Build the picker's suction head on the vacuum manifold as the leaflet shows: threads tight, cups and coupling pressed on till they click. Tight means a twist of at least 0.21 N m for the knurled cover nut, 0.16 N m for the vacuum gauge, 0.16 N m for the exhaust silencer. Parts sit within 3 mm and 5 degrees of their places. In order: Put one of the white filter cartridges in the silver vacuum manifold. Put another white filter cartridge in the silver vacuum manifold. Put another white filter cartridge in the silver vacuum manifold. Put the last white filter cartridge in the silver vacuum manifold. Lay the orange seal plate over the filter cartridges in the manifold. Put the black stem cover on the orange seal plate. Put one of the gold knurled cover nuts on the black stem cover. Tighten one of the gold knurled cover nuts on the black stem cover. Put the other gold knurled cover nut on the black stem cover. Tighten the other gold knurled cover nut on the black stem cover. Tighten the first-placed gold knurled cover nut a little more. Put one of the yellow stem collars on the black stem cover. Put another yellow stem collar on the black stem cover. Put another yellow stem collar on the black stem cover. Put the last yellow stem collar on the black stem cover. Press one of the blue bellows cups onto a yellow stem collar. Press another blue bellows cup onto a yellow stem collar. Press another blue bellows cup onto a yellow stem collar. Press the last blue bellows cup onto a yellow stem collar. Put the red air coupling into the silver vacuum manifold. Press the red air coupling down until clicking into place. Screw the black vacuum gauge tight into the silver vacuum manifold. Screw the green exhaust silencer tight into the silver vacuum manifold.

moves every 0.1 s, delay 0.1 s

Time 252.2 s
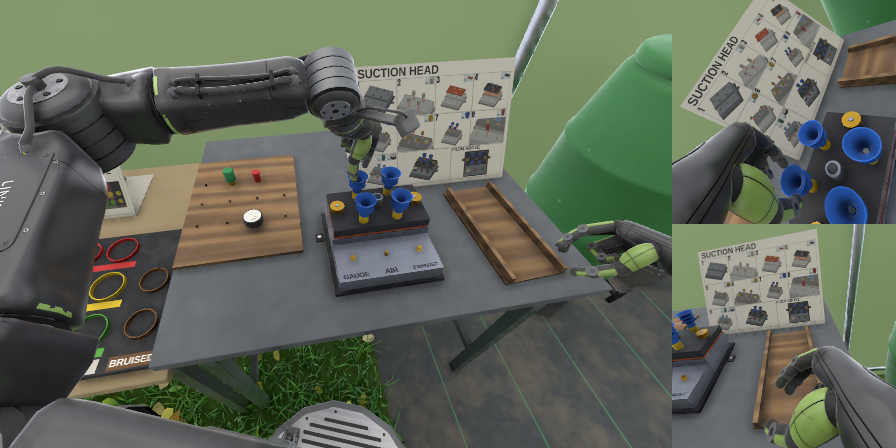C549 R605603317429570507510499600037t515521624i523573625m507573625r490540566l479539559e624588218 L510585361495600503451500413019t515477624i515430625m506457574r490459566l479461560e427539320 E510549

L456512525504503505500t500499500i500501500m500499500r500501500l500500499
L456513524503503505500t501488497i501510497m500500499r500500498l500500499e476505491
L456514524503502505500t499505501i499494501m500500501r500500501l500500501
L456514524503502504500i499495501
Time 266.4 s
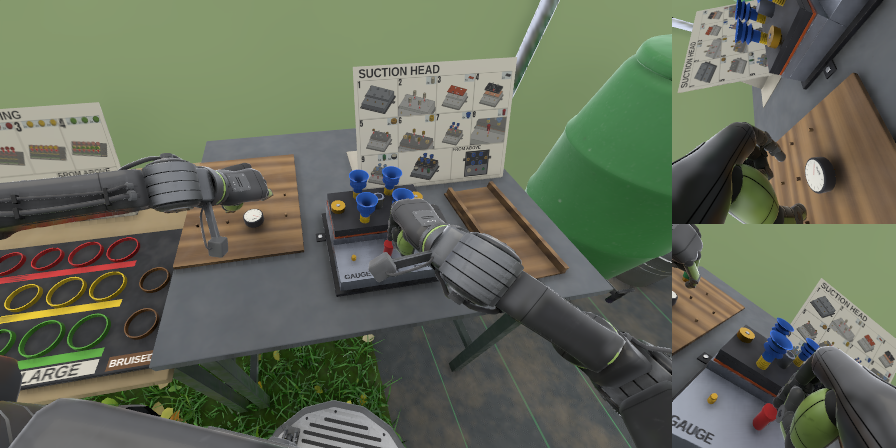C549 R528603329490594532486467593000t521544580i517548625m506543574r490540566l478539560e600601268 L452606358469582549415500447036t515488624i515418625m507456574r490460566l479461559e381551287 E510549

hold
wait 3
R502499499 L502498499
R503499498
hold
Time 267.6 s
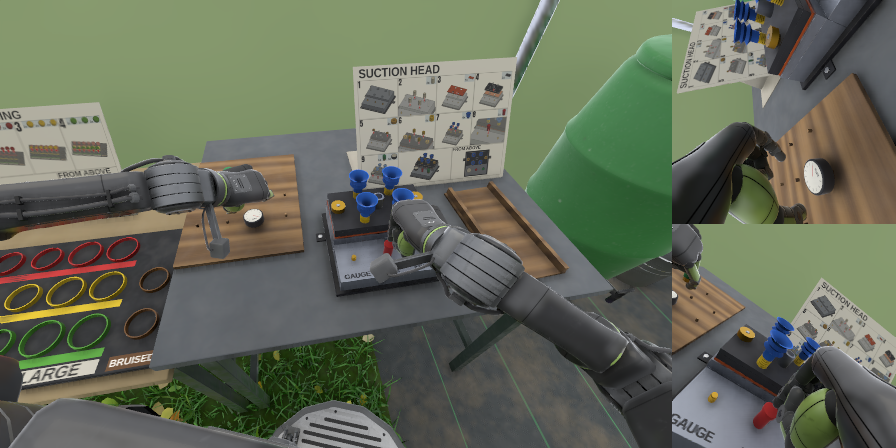C549 R528603329490594532486467593000t521544580i517548625m506543574r490540566l478539560e602599268 L453606358470582549415500447036t515488624i515418625m507456574r490460566l479461559e381551287 E510549

R500505499e512480505
R501506499e512478506
R500506498e512475507
R500508498e511470510
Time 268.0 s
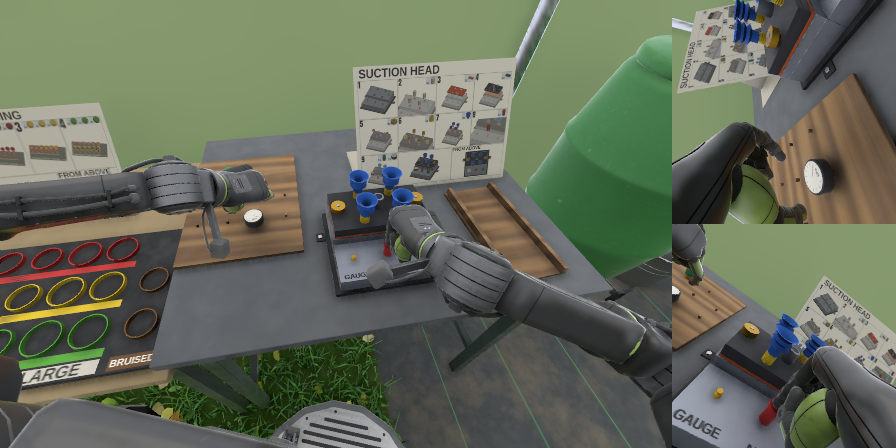C549 R527606329490594533487466593000t521544580i517549625m506543574r490540566l478539560e607590270 L453606358470582549415500447036t515488624i515418625m507456574r490460566l479461559e381551287 E510549

R502510498e511466510
R502511498i501496499e510465510
R502512497i501495498e505464511
R502513498497500499500i501494498e502466511
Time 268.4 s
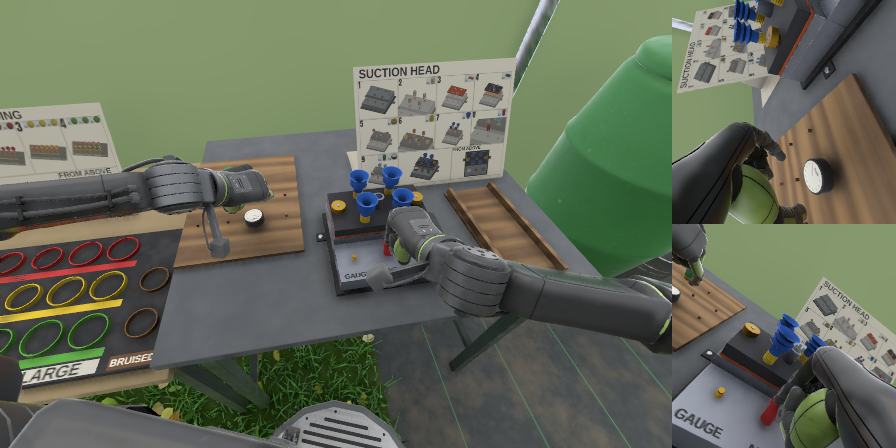C549 R527607329489593534487464592000t521544580i516552626m506543574r490540566l478539560e612575275 L453606358470582549415500447036t515488624i515418625m507456574r490460566l479461559e381551288 E510549

R503514498i501494498e500473508
Ri502489496e500487504
Ri502488496
Ri502487496
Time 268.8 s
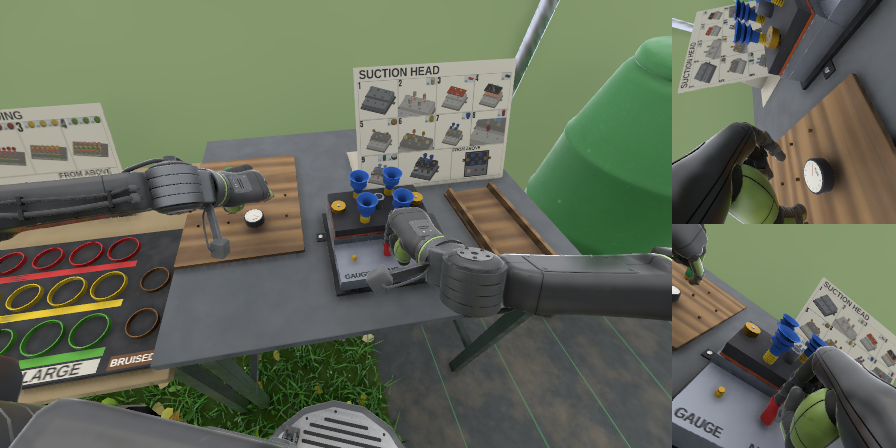C549 R527607330489593535486464592000t521544580i516554626m506543574r490540566l478539560e612563279 L453606358470582549415500447036t515488624i515418625m507456574r490460566l479461559e381551288 E510549

Ri502486495
R502510497i502488496
R502506497
R502502498i502489496
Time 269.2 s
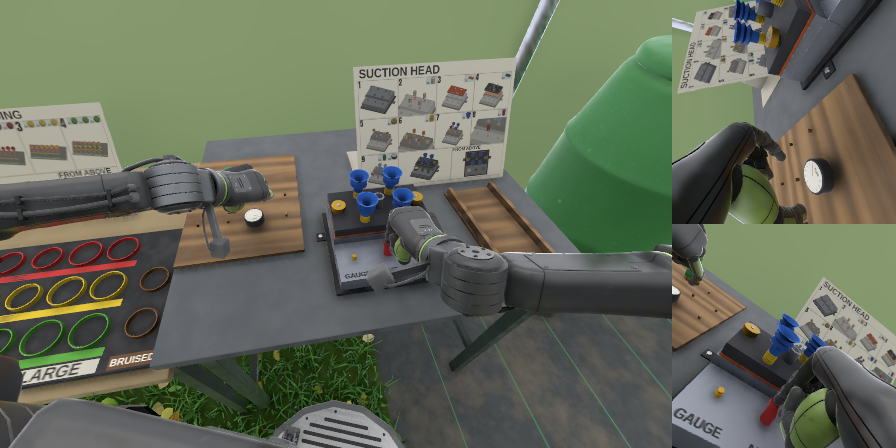C549 R527606330489593535486464592000t521544580i517551626m506543574r490540566l478539560e612562279 L453606358470582549415500447036t515488624i515418625m507456574r490460566l479461559e381551288 E510549

R501497498i501490496
R501493498
R500489498
R500490498i500502501
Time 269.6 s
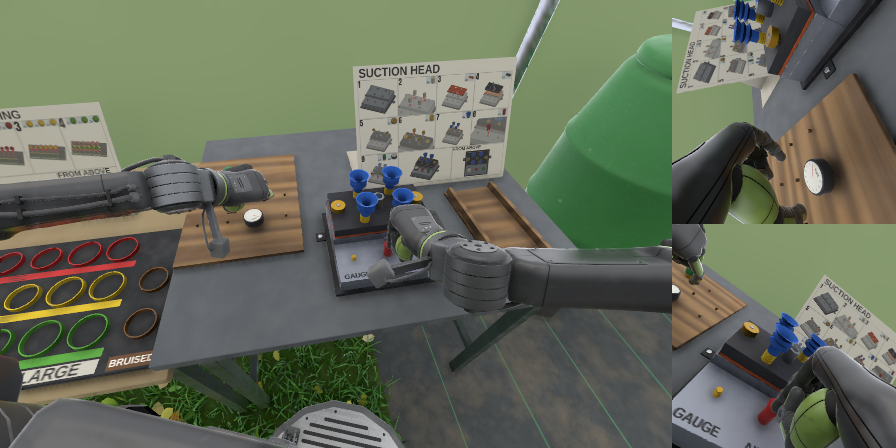C549 R528605329490594532486467593000t521544580i518541622m506543574r490540566l478539560e612560279 L453606358470582549415500447036t515488624i515418625m507456574r490460566l479461559e381551287 E510549

Ri499504502
Ri499504502
Ri499503501
Ri500503501
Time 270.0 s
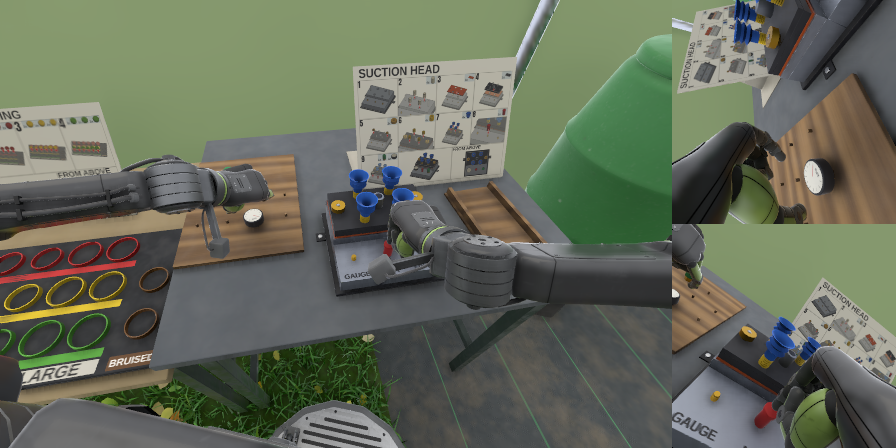C549 R527603329490594532486467593000t521544580i518545624m506543574r490540566l478539560e612559279 L453606358470582549415500447036t515488624i515418625m507456574r490460566l479461559e381551287 E510549

R501502500
R501504501
R501505500
R501506499
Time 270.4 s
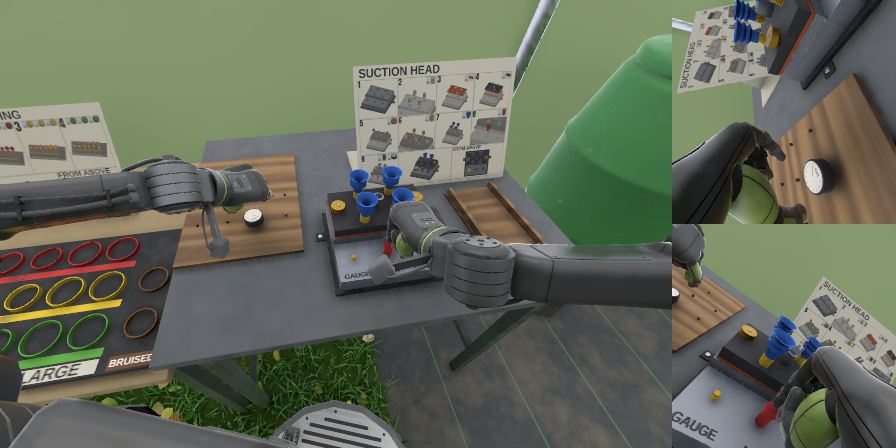C549 R528604329490594532486467593000t521544580i518548624m506543574r490540566l478539560e612560279 L453606358470582549415500447036t515488624i515418625m507456574r490460566l479461559e381551287 E510549

R501507499
R501507499
R501509498
R502512498i500498499
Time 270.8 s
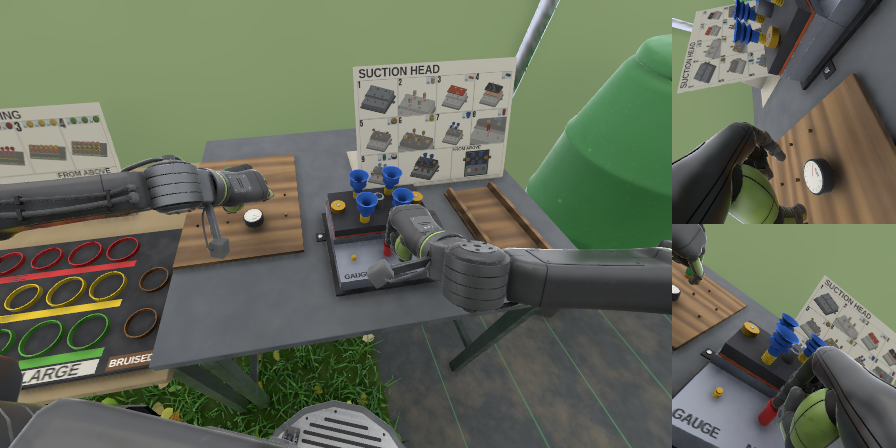C549 R527606329489594533486466593000t521544580i518549625m506543574r490540566l478539560e612562279 L453606358470582549415500447036t515488624i515418625m507456574r490460566l479461559e381551287 E510549

R502514498i500498499e499504500
R501515497i500497499e499499502
R500515497497500500500i500495499e496483507
R502516497i500494498e493469510
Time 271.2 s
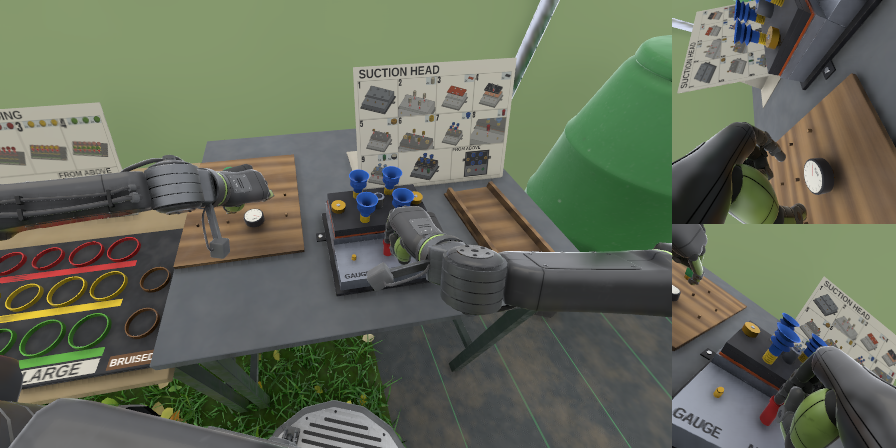C549 R527607330489593535486464592000t521544580i516554626m506543574r490540566l478539560e612561280 L453606358470582549415500447036t515488624i515418625m507456574r490460566l479461559e381551288 E510549

Re494479507
Ri501492497
Ri501493498
R504515497496501499500i501493498
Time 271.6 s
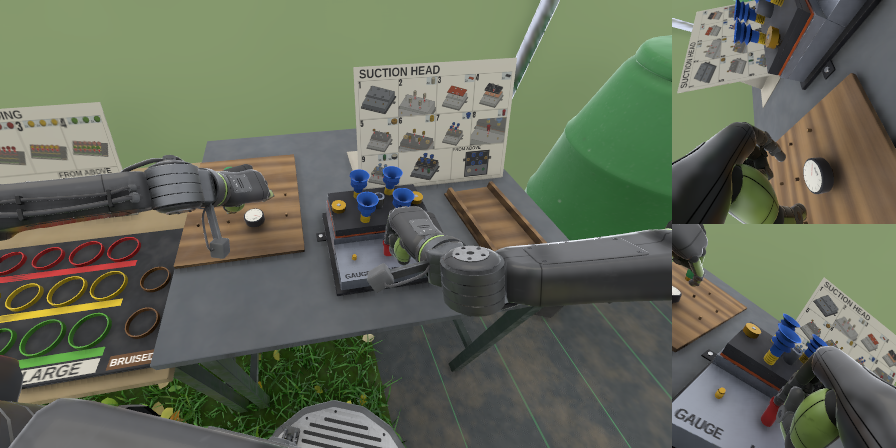C549 R527607330488593535486464592000t521544580i517551625m506543574r490540566l478539560e611551282 L453606358470582549415500447036t515488624i515418625m507456574r490460566l479461559e381551288 E510549

R504512497i501492497
R503507497i502490497
R502501498497500499500i502489496
R502496498i501490497
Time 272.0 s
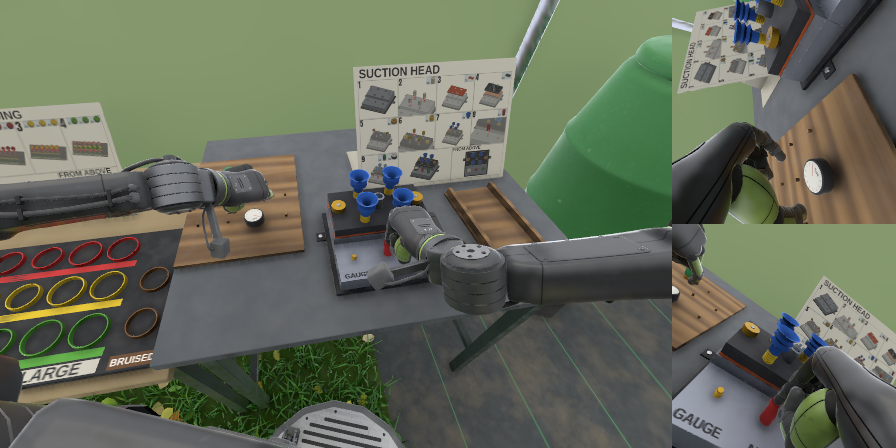C549 R528606330489593534487465593000t521544580i517552626m506543574r490540566l478539560e611550282 L453606358470582549415500447036t515488624i515418625m507456574r490460566l479461559e381551288 E510549

R501491498i501492497
R501487498i500498499
R501490498i500501500
Ri499504502
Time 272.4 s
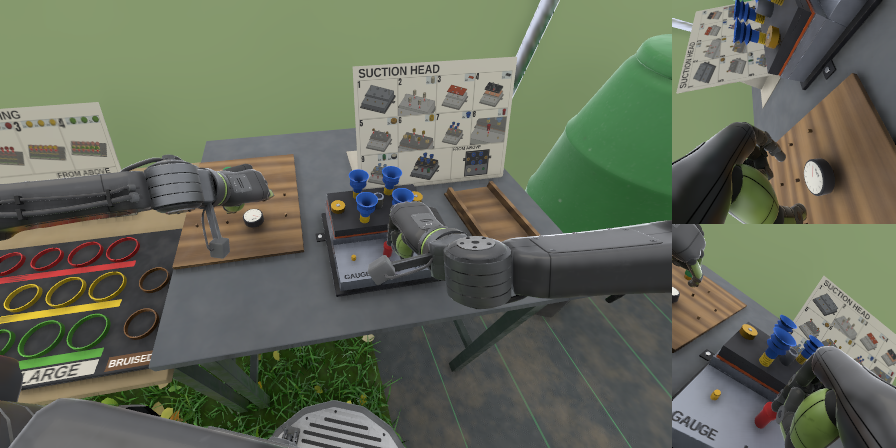C549 R528603329490594532486467593000t521543580i518543623m506543574r490540566l478539560e610548281 L453606358470582549415500447036t515488624i515418625m507456574r490460566l479461559e381551287 E510549

Ri499505502
Ri500502501
R500500499i500501501
R500502499
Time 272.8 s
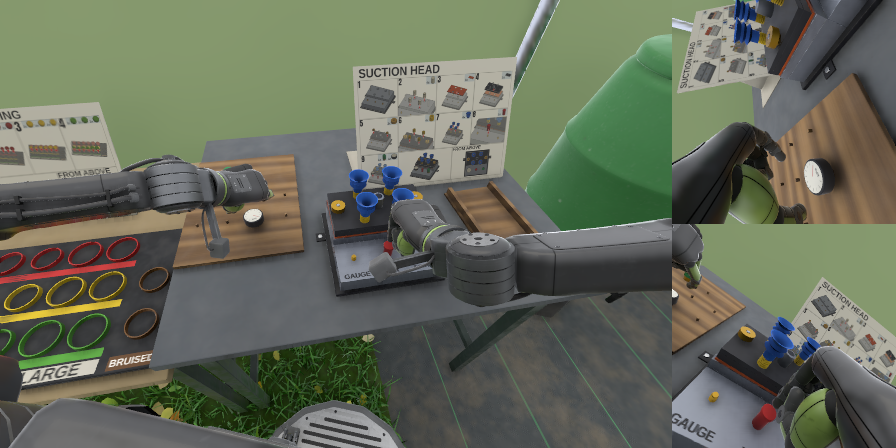C549 R528603329490594532486467593000t521544580i517548624m506543574r490540566l478539560e611547281 L453606358470582549415500447036t515488624i515418625m507456574r490460566l479461559e381551287 E510549

R500505500
R500506500
R501506499
R501507498
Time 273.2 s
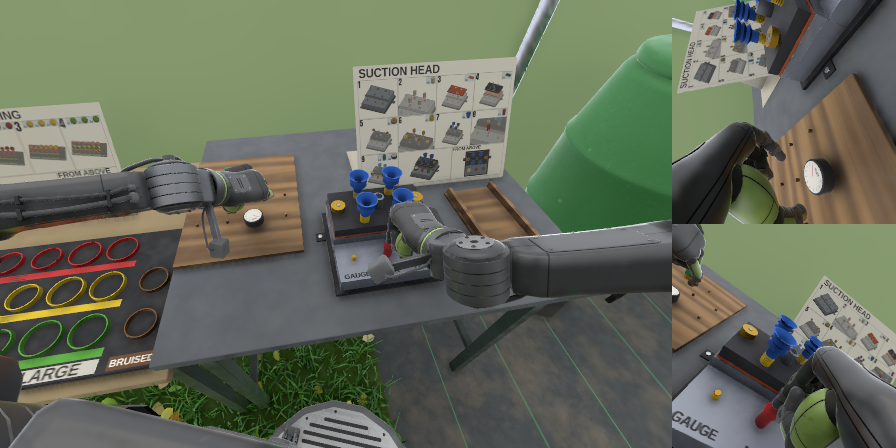C549 R527605329490594532486467593000t521544580i518546624m506543574r490540566l478539560e610548281 L453606358470582549415500447036t515488624i515418625m507456574r490460566l479461559e381551287 E510549

R501508498
R501509498
R501512498i499502500
R501513498
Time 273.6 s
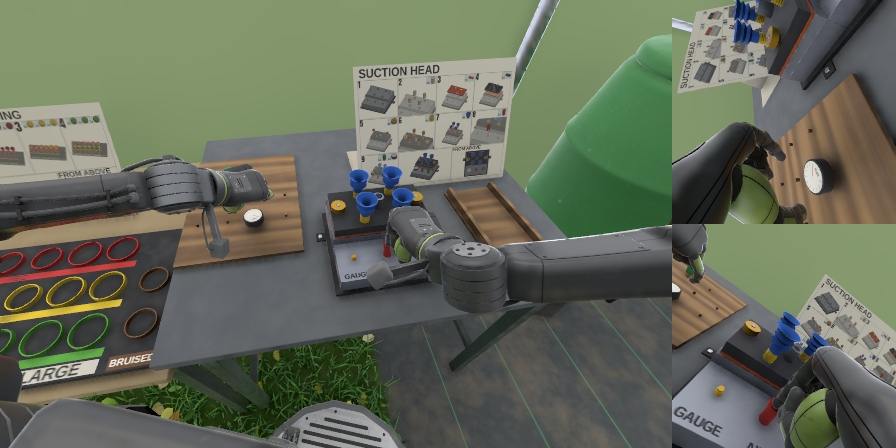C549 R527607329489594533486466593000t521544580i517548625m506543574r490540566l478539560e610551282 L453606358470582549415500447036t515488624i515418625m507456574r490460566l479461559e381551288 E510549

R502514498i499502501
R502515498i500501500
R502516499
hold
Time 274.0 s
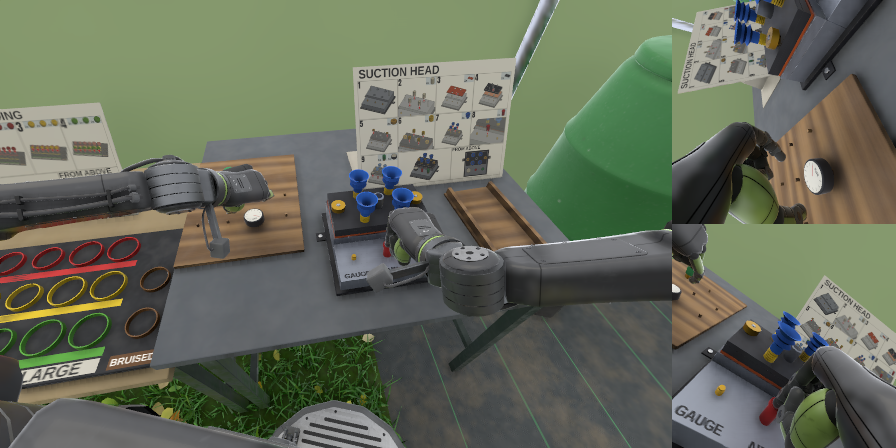C549 R527607330489593534486464592000t521544580i517548625m506543574r490540566l478539560e610552282 L453606358470582549415500447036t515488624i515418625m507456574r490460566l479461559e381551288 E510549

hold
R502516498496500499500
Re497500503
R502512499
R501507499i500502500
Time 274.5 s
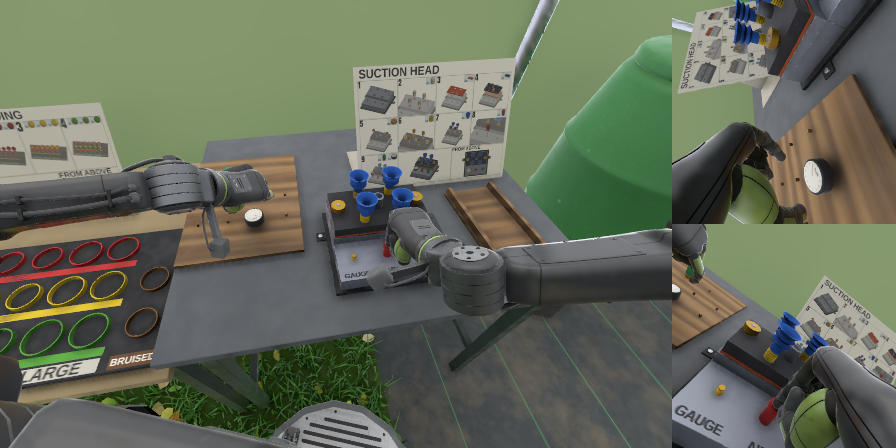C549 R527607330489593534486464592000t521544580i517548624m506543574r490540566l478539560e610551282 L453606358470582549415500447036t515488624i515418625m507456574r490460566l479461559e381551288 E510549

R501500499498500500500
R501493499
R501488500
R501486499i499502500
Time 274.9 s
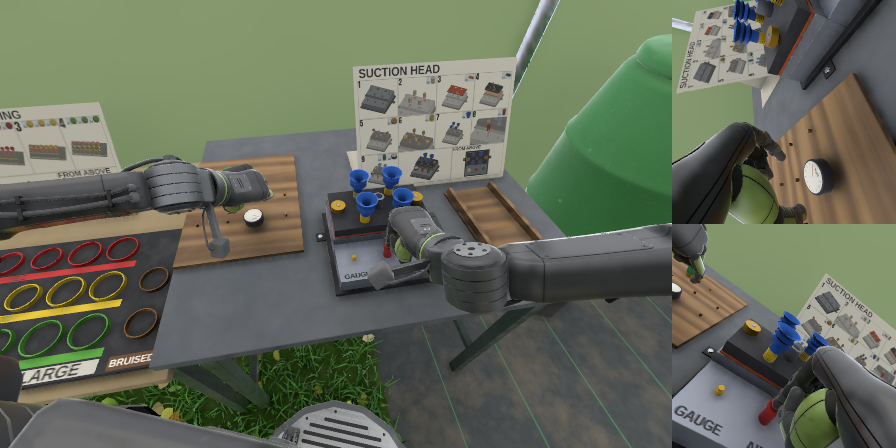C549 R527606329489594532486467593000t521544580i518546624m506543574r490540566l478539560e610549281 L453606358470582549415500447036t515488624i515418625m507456574r490460566l479461559e381551287 E510549

R500490498i500501500
hold
Ri500501500
R501499499i500501500
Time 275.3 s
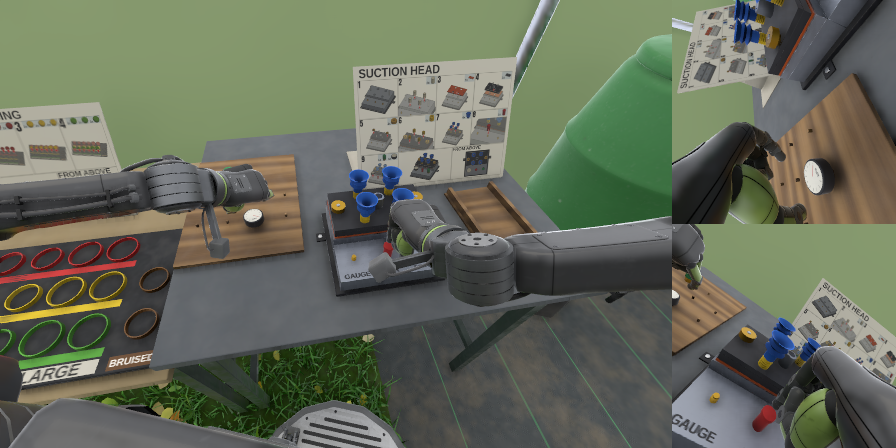C549 R527603329489594532486467593000t521544580i518545624m506543574r490540566l478539560e610546281 L453606358470582549415500447036t515488624i515418625m507456574r490460566l479461559e381551287 E510549

R503499499 L501501499
R512499497500501501500i500501500 L501510500
R523499495499501502500 L500519500
R536499494497500506500i500501500 L501521500
R546499493495501510500 L502517499
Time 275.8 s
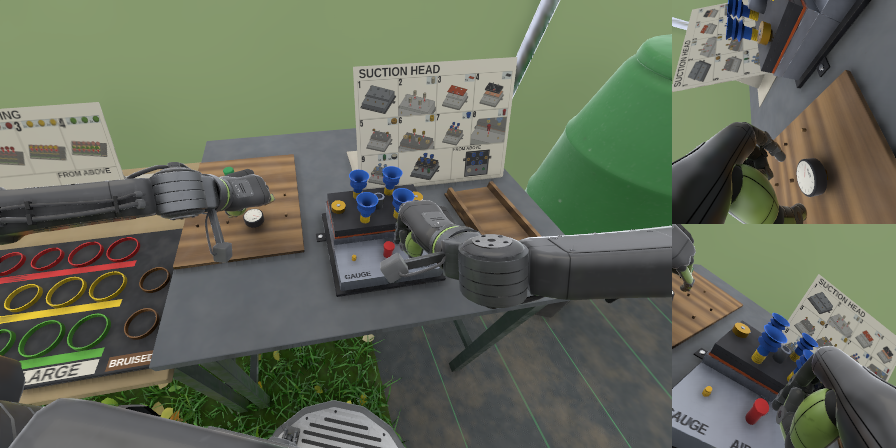C549 R532603328488594531488467594000t521543580i518545623m506543574r490540566l478539560e615546276 L453611358469582548415500447036t515488624i515418625m507456574r490460566l479461559e381553288 E510549

R552499492494502513500 L501512498
R550499492494502514500i499500500 L500509498
R531498495496501509500e517506457 L500505499
R510498498i500502501e506513484
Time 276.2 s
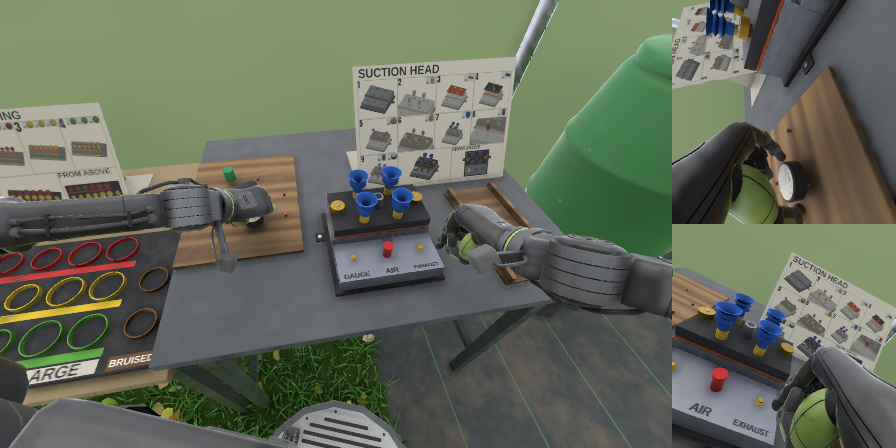C549 R552603325472593524495474596000t521543580i518544623m506543574r490540566l478539560e630548249 L453617358469582549415500447036t515488624i515418625m507456574r490460566l479461559e382555289 E510549

Ri500502501e501517496 Le500501500
R499500500500500500500i500502501e501517496
Ri499502501e500519496
Re499519497
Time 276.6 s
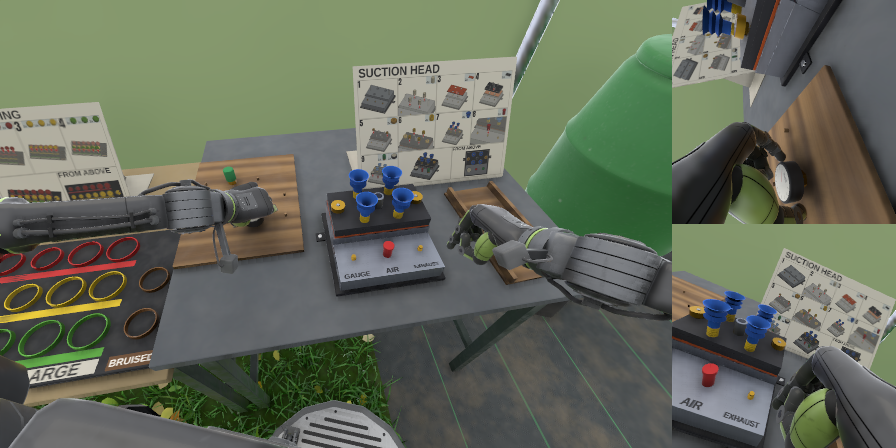C549 R555602325470593523496475597000t521544580i518546624m506543574r490540566l478539560e632554244 L453618359470582549415500447036t515488624i515418625m507456574r490460566l479461559e382555289 E510549

Re499518497
Re499518497
Re499516497
Re498517497
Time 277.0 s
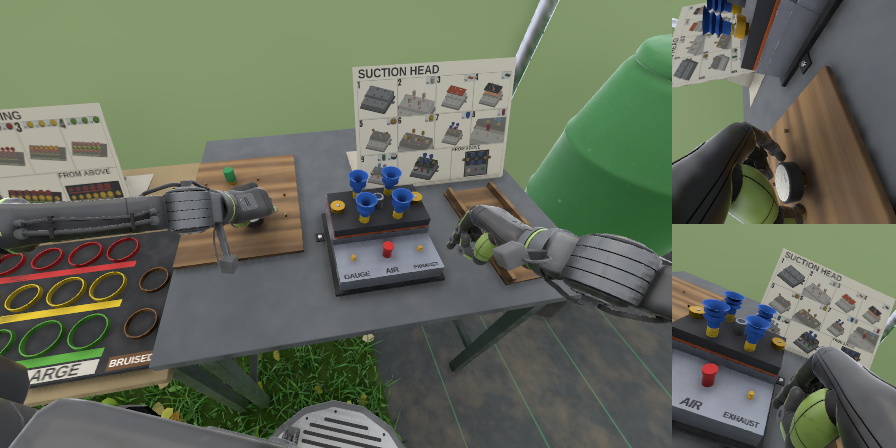C549 R555603325470593523496475597000t521544580i517547624m506543574r490540566l478539560e631563243 L453618359470582549415500447036t515488624i515418625m507456574r490460566l479461559e382555289 E510549

Re497520497
Re496521497
Re495521498
Re494522498
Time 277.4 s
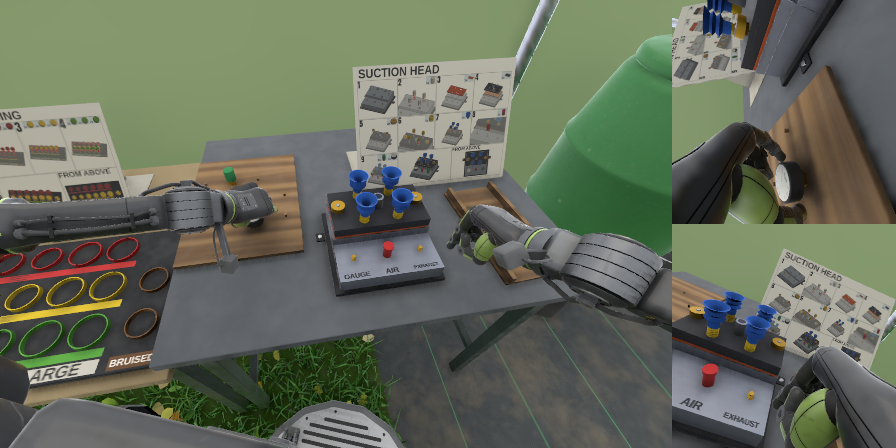C549 R555603325470593523496475597000t521544580i517547624m506543574r490540566l478539560e630571242 L453618359470582549415500447036t515488624i515418625m507456574r490460566l479461559e382555289 E510549

Re493524497
Re491525498
Re490526498
Re487528499
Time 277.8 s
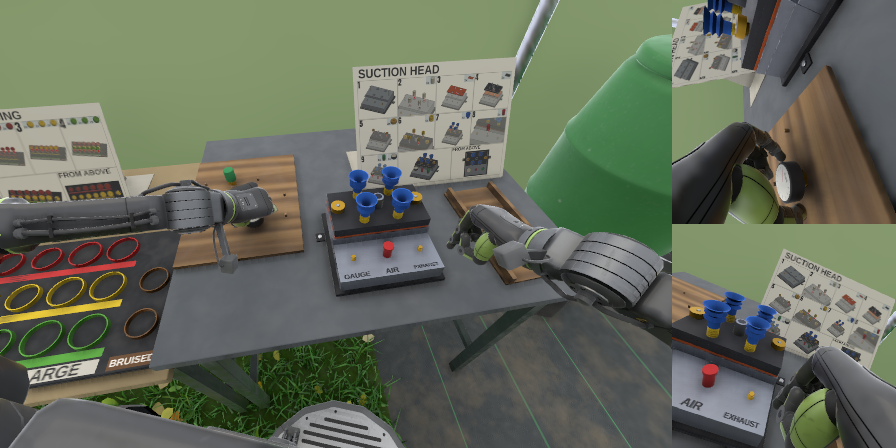C549 R555603325470593522496475597000t521544580i517547624m506543574r490540566l478539560e627581241 L453618359470582549415500447036t515488624i515418625m507456574r490460566l479461559e382555289 E510549

Re484530499
R500499500e481532500
R501499500501501500500e479533499
Re476533500
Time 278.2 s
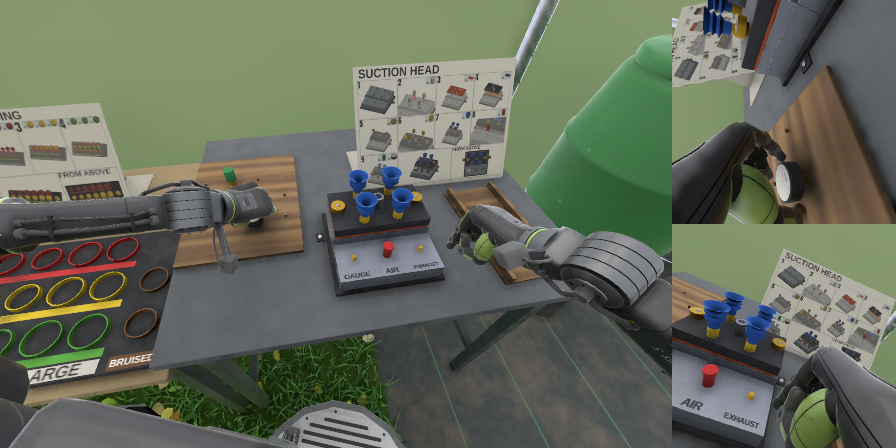C549 R555603325470593522496475597000t521544580i517547624m506543574r490540566l478539560e620594240 L453618359470582549415500447036t515488624i515418625m507456574r490460566l479461559e382555289 E510549

R505499498499500501500e479528497 Lt500494500i500505500
R523500496496501507500e496509482
R541500494494502514500e513491467 Li500505500
R549500492493502516500e518485464 Lt500496500i500505500
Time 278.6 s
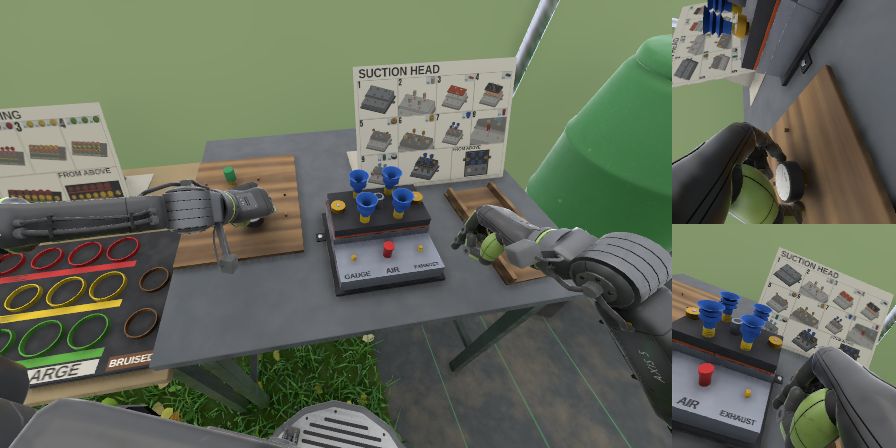C549 R559603324465592521498477597000t521544580i517547624m506543574r490540566l478539560e614604237 L453618359470582549415500447030t515484624i515422625m507456574r490460566l479461559e382555289 E510549

R551500492493502516500e514486470 Lt500501500
R551499492493502516500e509489476 Li500501500
R552499492493502516500e505492482 Lt501494499i501505499m500500499
R551500492493502514500e503494489 Lt501487498i501512498m500500497r500500497l500500497
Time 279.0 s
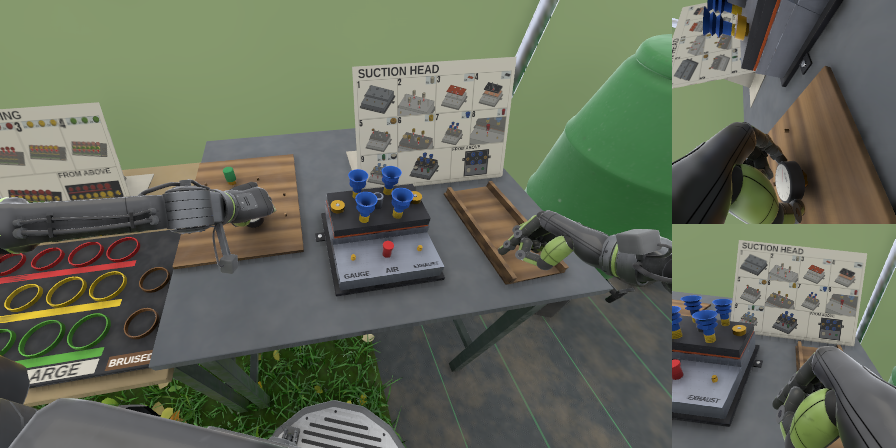C549 R580603321444582513506488599000t521544580i517547624m506543574r490540566l478539560e619598223 L453618359470582549415500447028t515484624i515425625m507456574r490460566l479461559e382555289 E510549

R550500492494502512500 Lt501482497i502516497
R542500493496501508500 Lm500500497r500500497
R532500494498500505500 L500497499t501483497i502516497m500500497r500500497l501499498
R516499497499500502500 L500489499m500500497r500500497l501499498
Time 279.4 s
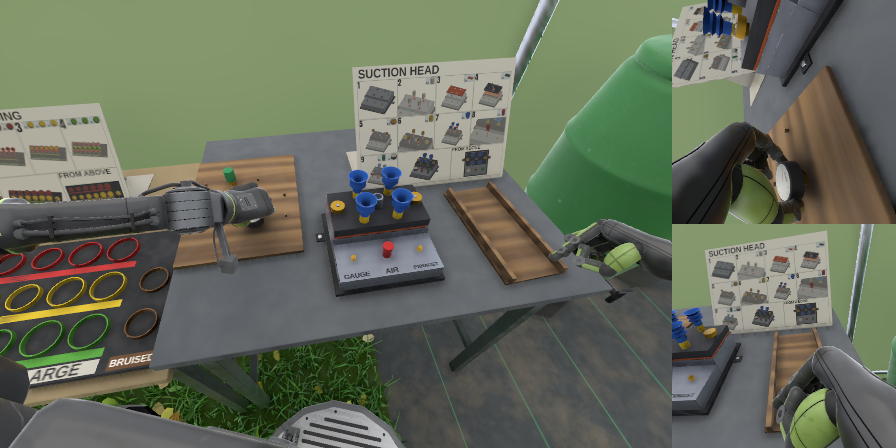C549 R601603317431572508510498600000t521544580i517547624m506543574r490540566l478539560e621596220 L453618359469582549415500447025t515481624i516427625m507456571r490460563l479460557e382555289 E510549

R504499499 L503479498500501500500i501517496m500500497r500500497l500499498
L512471492500504500500m500500497r500500497l500500498
L521467487500508500500
L530469482500511500500m500500497r500499498l500500498e506487507
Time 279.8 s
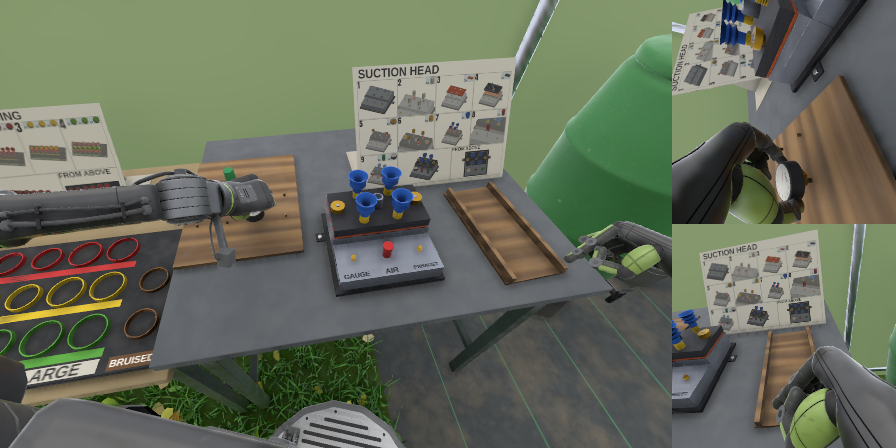C549 R605603317429570508510499600000t521544580i517547624m506543574r490540566l478539560e621595220 L455610357471582549414500449025t515481624i515427625m507456567r491460559l479459554e382553289 E510549

L536472478500512500500e509486512
L540477476500514500500
L541481475500516500500m500499498r499499499l500499499
L541485475500516500500
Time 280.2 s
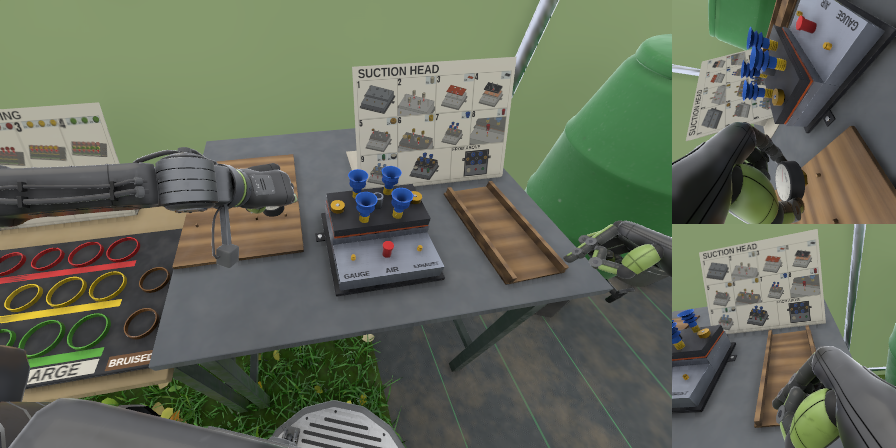C549 R605603317429570508510499600000t521544580i517547624m506543574r490540566l478539560e621595220 L471598348480582554406500466025t515481624i515427625m507456564r491459557l479459552e385547294 E510549

L543489475500516499500
L543493474499516499500r500498499e523491522
L543497474499515500500e527492524
L542503475500513500500e531498525
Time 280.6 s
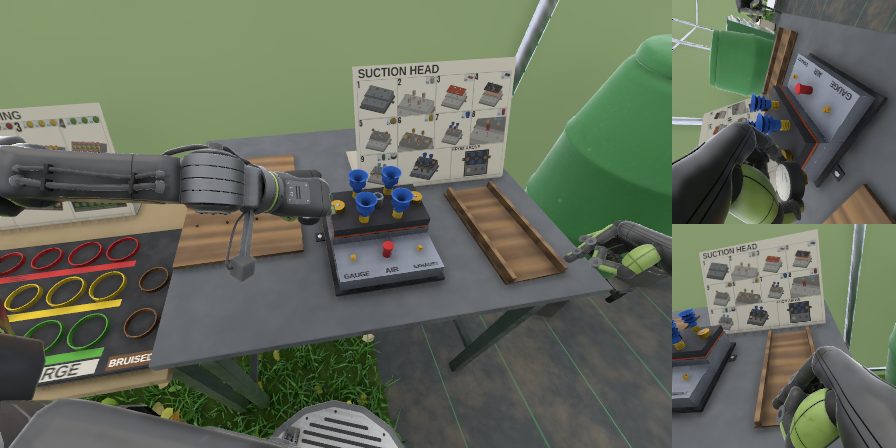C549 R605603317429570508510499600000t521544580i517547624m506543574r490540566l478539560e621595220 L490593337494582557400500490025t515481624i515427625m507455563r490458556l478458551e394544303 E510549

L539510477500511499500e531504523
L529517482500509499500e524511517
L518521488500506499500
L507520494
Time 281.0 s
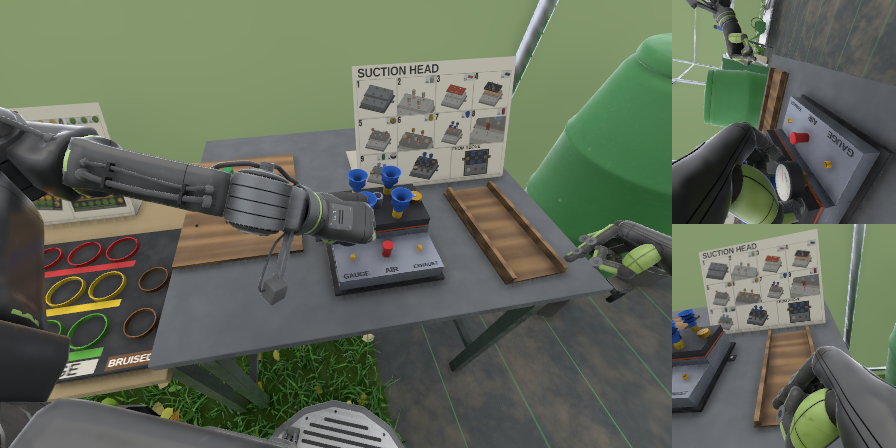C549 R605602317429570508510499600000t521544580i517547624m506543574r490540566l478539560e621595220 L507597328504582557400499508025t515481624i515427625m507455563r490457556l478458551e407545313 E510549

L501515498
L499508499
hold
hold
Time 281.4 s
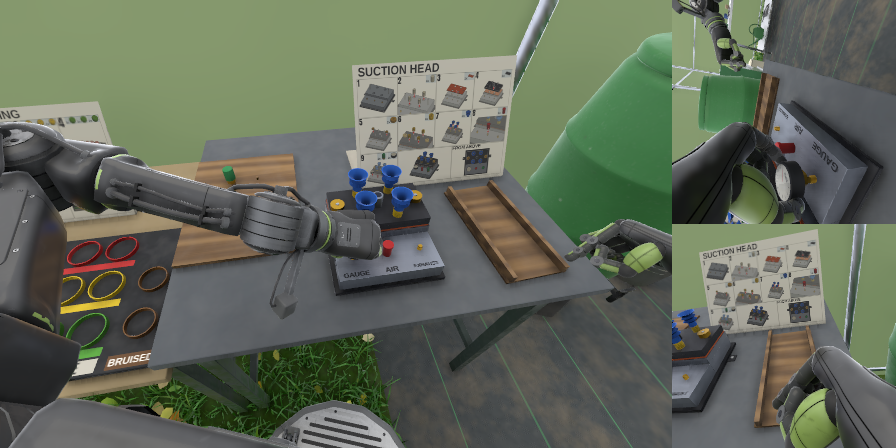C549 R605602317429570508510499600000t521544580i517547624m506543574r490540566l478539560e621595220 L510604327506582557400500510025t515481624i515427625m507455563r490457556l478458551e409550314 E510549

hold
hold
hold
R498498499 L497499499
R497498499 L496499500
